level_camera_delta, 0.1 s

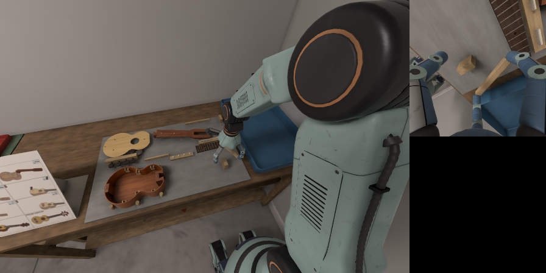R 98 579 385, -2 100 1, 74 1 67, 112, tips 0 -64 147, 55 30 147, -57 30 147. Base. Camera 667, 0 77 64, 100 0 0

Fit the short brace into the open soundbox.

R502500500501466499485t500500500i493499501m507499501 B500500500
